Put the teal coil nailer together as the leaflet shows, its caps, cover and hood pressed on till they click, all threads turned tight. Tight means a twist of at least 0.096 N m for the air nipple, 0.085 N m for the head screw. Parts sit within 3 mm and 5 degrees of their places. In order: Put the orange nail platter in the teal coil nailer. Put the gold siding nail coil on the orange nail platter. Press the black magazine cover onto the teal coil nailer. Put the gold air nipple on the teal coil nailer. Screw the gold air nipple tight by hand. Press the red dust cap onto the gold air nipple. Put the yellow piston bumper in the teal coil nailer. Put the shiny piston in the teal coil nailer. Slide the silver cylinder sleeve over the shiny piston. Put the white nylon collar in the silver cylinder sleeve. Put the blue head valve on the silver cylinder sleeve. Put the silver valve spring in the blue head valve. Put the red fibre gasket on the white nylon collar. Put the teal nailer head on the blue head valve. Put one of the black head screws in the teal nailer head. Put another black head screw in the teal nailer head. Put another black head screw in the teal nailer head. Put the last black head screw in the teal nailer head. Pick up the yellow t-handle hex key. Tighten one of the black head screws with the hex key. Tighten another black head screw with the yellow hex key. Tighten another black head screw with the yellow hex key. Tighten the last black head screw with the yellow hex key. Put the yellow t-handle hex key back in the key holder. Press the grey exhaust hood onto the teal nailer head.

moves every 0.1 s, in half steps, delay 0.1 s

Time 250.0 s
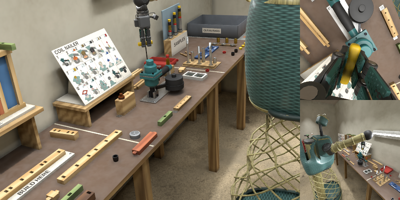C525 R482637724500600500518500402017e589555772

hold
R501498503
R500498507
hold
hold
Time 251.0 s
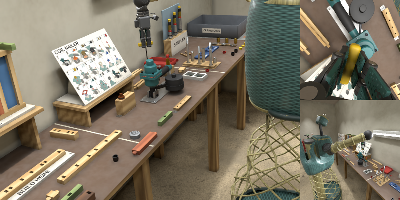C525 R482639724500600500518500402017e589555773

R499506497
R501504498
R500504500
hold
R500504500500504500500
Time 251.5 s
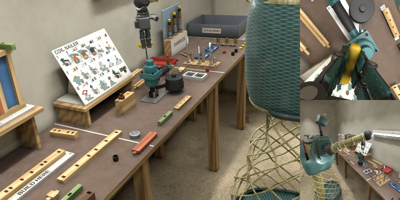C525 R482639724500600500518500402017e589556773

R500504500502530501500
R498504499503560499500
R498504499501574498500
R498504499500576500500
R500504500502576501500
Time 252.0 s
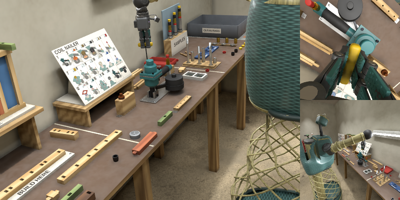C525 R482639724501600500476500403017e588553771

R498504499502576501500
R498504499503576499500
R497506501502574501500e496474485
R499506502502560501500
R499508502502544501500
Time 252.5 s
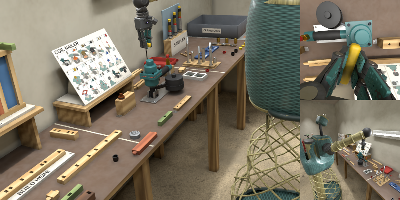C525 R482639724501600500420500440017e588548768

R499508502502524501500
hold
hold
R500498500
R500488500502496501500
R500486500502472501500
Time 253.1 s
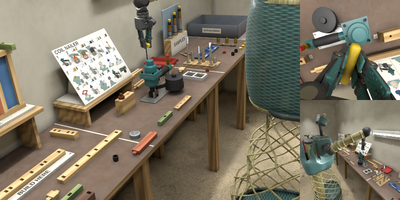C525 R482639724500600500412500452017e588546767

R499492497500444500500
R501500498500432500500
R500500500500436500500
R500500500500460500500
hold
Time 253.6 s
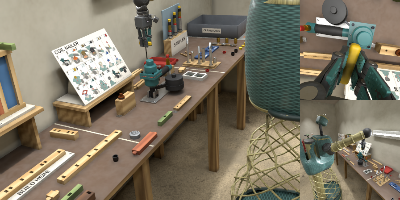C525 R482638724500600500442500418017e589549770

R501498498500498500500
hold
hold
R501502498
R502506497
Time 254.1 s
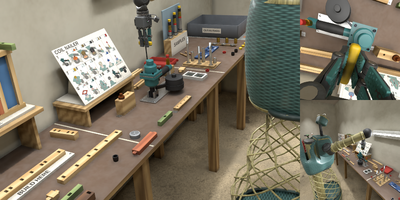C525 R482638724500600500448500415017e589550770

R502510497
R501510498
hold
hold
R500506500500530500500
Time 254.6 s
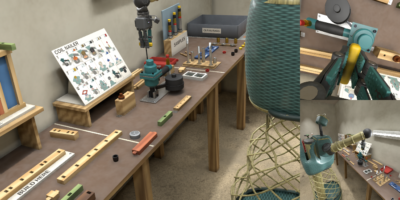C525 R482639724500600500448500415017e588550770

R498504499500562500500
R498504499500574500500
R498504499501576498500
R500500500501576498500
R500498500503574499500
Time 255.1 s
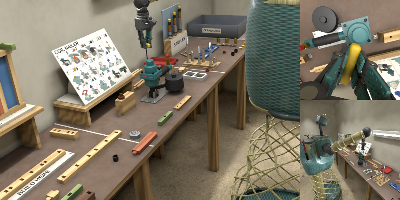C525 R482640724500600500410500457017e588547768

R500498500503574499500e496468481
R500498500501572498500
R500500500503560499500
R500502500503542499500
R500502500503522499500
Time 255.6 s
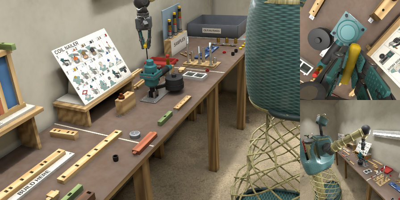C525 R482640724500600500401500517017e587541764

hold
hold
R500502500500540500500
R499502502501580498500
R500502500503596499500e492460466
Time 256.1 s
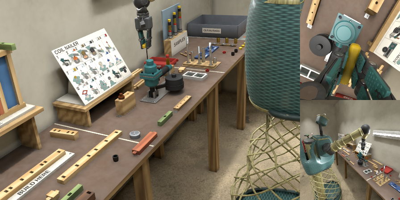C525 R482640724500600499409500542017e587539763

R500502500503598499500
R500502500503598499500
R499502502503590499500e488458461
R499502502503556499500
R500502500503520499500
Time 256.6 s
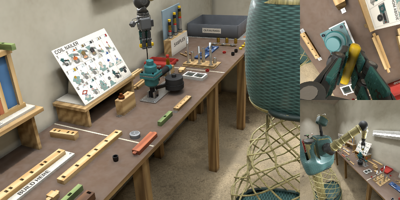C525 R482640724500600499472501596017e585529755

hold
hold
R501502503503540499500
R502502501503582499500
R500502500504598498500e483454446
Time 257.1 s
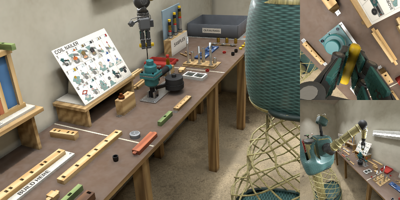C525 R482640725500600499495501600017e585527752

R501502498504598498500
R501502498502600497500e480452436
R503502499503600499500
R501502498503598499500
R501502498502598497500e472460426
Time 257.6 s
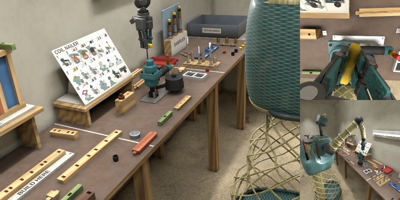C525 R482640724499600499577501564017e581515738

R499502497502600497500
R499502497502600497500
R502502497504598498500
R501502498501592498500e471474421
R501502498501558498500
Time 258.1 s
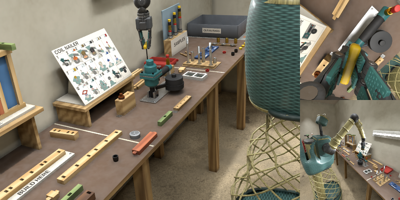C525 R482640724499600500597501477017e575506720

R499502497502520497500
hold
hold
R502494501500494500500e508502513
R503488499501486498500e518506531
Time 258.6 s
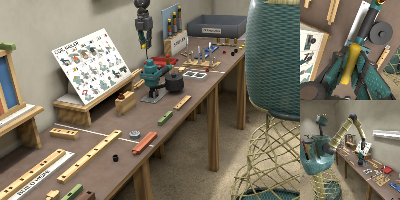C525 R482640724500600500592500461017e572504713

R500488500501458498500e524516557
R500494500500432500500e526524570
R499500502497414501500
R500500500497402501500e522534575
R500500500500394500500
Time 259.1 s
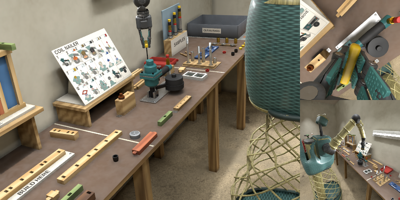C525 R482638724500600500599500515017e578509727

R498498499500392500500
R498500499500390500500
R500500500499392502500e518548563
R500500500497392501500
R499498497498392499500
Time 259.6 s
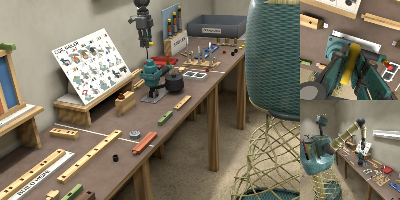C525 R482638724500600500540500592017e583520745

R498500499500390500500e511544545
R498500499499390502500
R499500497499390502500
R498500499500390500500
R498500499500392500500
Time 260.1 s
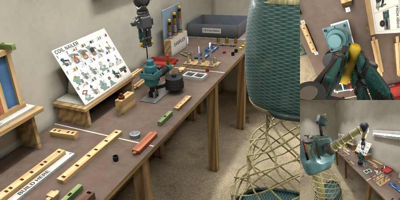C525 R482638724500600500443500582017e586533758

R498500499500392500500e504536527
R499500497500390500500
R499500497500390500500
R501500498500392500500
R501500498500392500500
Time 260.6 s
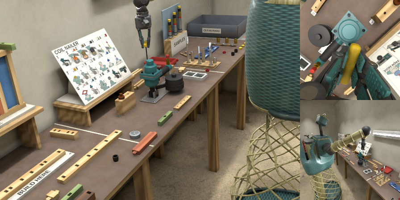C525 R481638724500600500400500495017e587543766

R501498498499392502500
R501498498500394500500
R501500498500394500500
R501500498500394500500
R501500498500396500500
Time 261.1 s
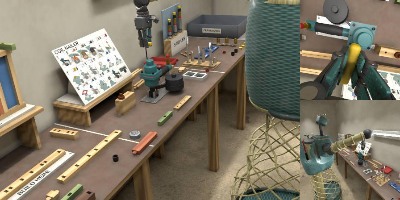C525 R482638724500600500450500413017e588552771

R501500498500396500500
R501500498500406500500
R501498498500444500500
R501498498500480500500
hold
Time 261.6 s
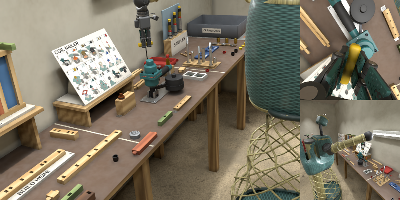C525 R482638724500600500521500402017e589558774

hold
R498502499
R498504499
R498508499
R499508497500502500500
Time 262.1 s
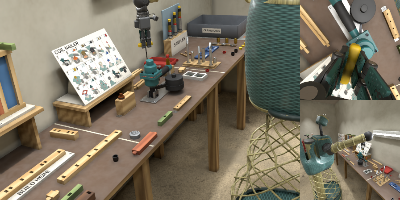C525 R482639724500600500521500402017e589558774

R501506498500512500500
R501504498500526500500
R498502499500532500500
R498502499500538500500
R498504499500562500500
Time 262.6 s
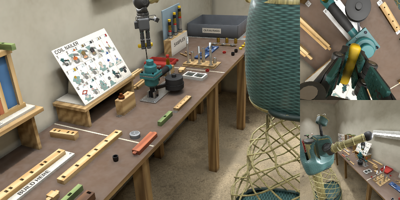C525 R482640724500600500503500400017e588558773

R498504499500590500500
R498504499500604500500e498470484
R498504499500606500500
R498504499500606500500
R498504499500606500500
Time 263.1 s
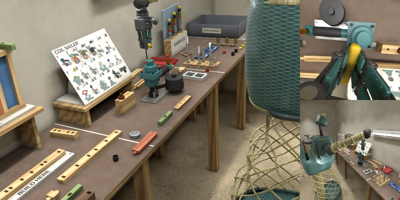C525 R481640724500600500426501432017e587551770

R498504499500608500500
R498504499500608500500
R500504500500608500500
R500504500499606502500
R500504500499606502500
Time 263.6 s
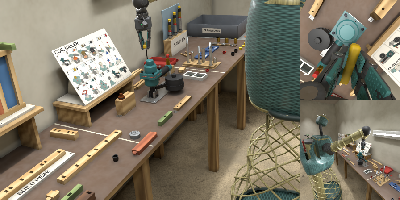C525 R481640724501600500401501515017e586543765

R500504500500606500500
R499504497500608500500e492456468
R499504497500608500500
R501504498500608500500
R500504500500606500500
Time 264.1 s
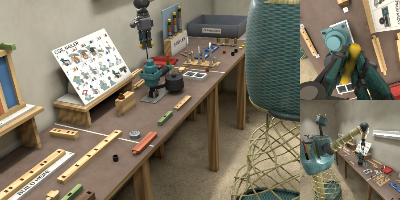C525 R481640724500600500467500594017e585533758

R500504500500606500500
R501504498501606498500e484454448
R499504497501606498500
R499504497501606498500
R501504498501606498500
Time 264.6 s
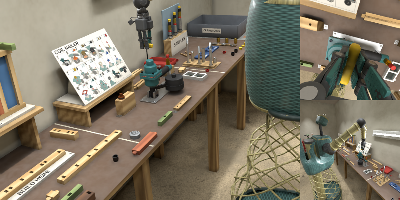C525 R481640724500600500561500580017e583522747

R501504498501606498500e477454430
R499504497501606498500
R499504497501608498500
R499504497501608498500
R499504497500606500500e471468418
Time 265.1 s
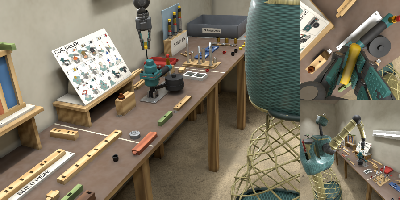C525 R481640724500600500600500493017e577511729

R499504497500606500500
R498504499501598498500
R498504499501562498500
R498504499501524498500
hold
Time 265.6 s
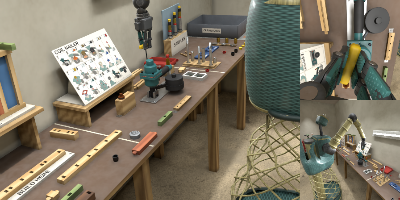C525 R481640724500600500567500426017e571504711

hold
R501496498500496500500
R501488498500486500500e515500524
R501488498500458500500e527510557
R500494500499432502500
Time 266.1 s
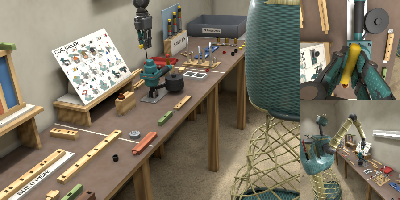C525 R481639723501600500572500431017e572504712

R502500501499414502500
R500500500500402500500
R501500498500394500500
R503498499500392500500e523540573
R502500501497392501500
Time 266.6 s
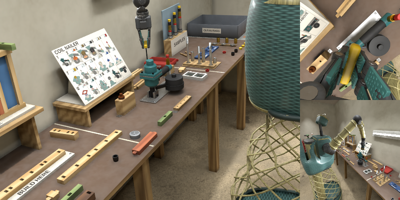C525 R481639723500600500599500511017e579512732

R501500498498392499500
R500500500500390500500e516544559
R500500500499390502500
R501498498499392502500
R502500501500392500500
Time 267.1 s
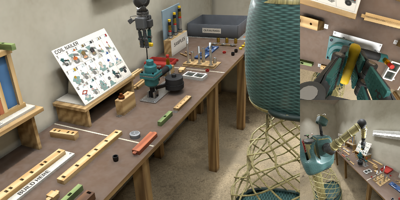C525 R482639724500600500543500590017e584524750

R500500500500390500500e508544539
R498500499500390500500
R498500499500392500500
R500500500500392500500
R499500502500390500500
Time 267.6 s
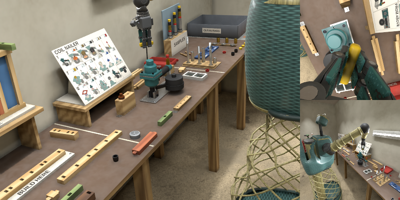C525 R482639724500600500446500584017e587536761

R497500501500390500500
R498500499498392499500
R499500497498392499500e502530518
R498500499499392502500
R498500499499392502500
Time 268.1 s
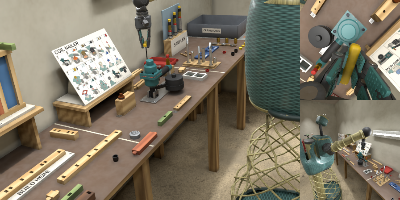C525 R481639724500600500400500498017e588546767

R498498499500394500500
R498500499500396500500
R501500498500396500500
R501500498500396500500
R499498497500406500500
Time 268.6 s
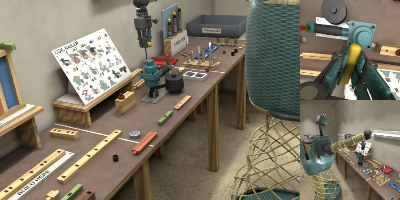C525 R481639724500600500446500416017e588554772

R499500497500444500500
R499498497500480500500
R501500498
hold
R500500500
hold
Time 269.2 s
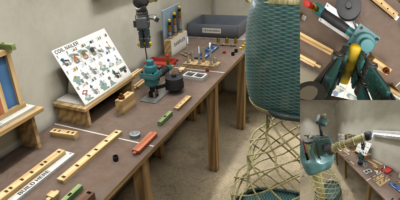C525 R481639724501600500478500402017e588557773

hold
R503500499
R502504501
R500508500
R500508500500508500500
R499506497500520500500
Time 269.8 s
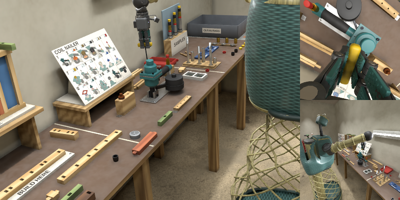C525 R481640725501600500477500403017e588557773

R501506498500530500500
R500504500500534500500
R500500500500524500500
R499500497502510501500
hold
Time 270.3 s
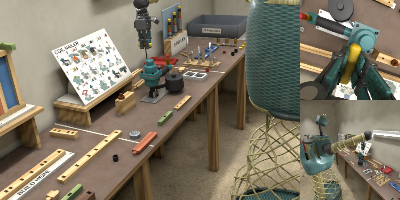C525 R481640725500600500456500410017e588556773

hold
R500500500500508500500
R500502500500544500500
R500502500500580500500
R500502500500598500500
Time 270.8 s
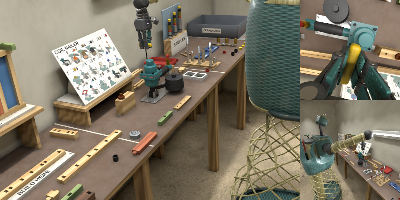C525 R481640725500600500437500422017e588555772

R500502500500602500500
R500502500500602500500
R499502497502602501500
R499502497503604499500
R498502499500604500500e496464478
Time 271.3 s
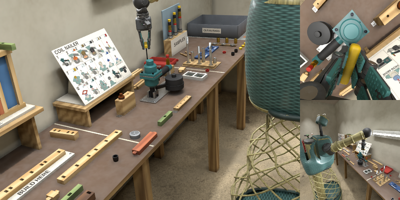C525 R482640725500600500400500506017e588548769

R500502500500602500500
R501502498502602501500
R499502497502602501500
R499502497502604501500
R499502497502602501500
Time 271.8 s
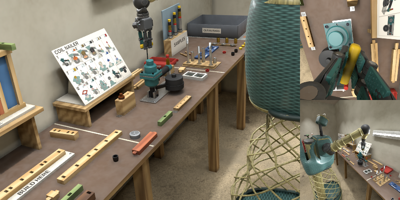C525 R482640724501600500447500585017e586539763

R498502499502602501500
R498502499500604500500
R500502500502604501500e491456460
R500502500502602501500
R500502500503602499500
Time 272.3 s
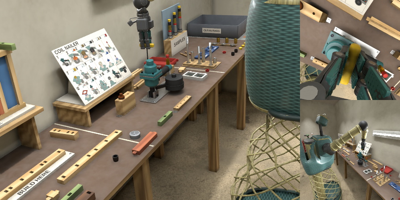C525 R482641724500600499539501592017e585529754

R498502499503602499500e483450443
R498502499503602499500
R500502500503602499500
R500502500503602499500
R500502500504602498500e474456423
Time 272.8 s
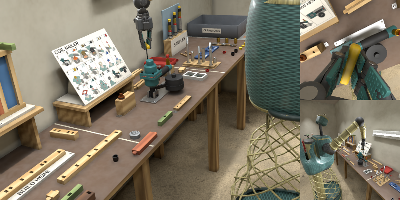C525 R482641724500600499598501521017e581518741

R499502497504602498500
R499502497504604498500
R498502499504602498500
R500502500502602497500e467468413
R500502500502596497500
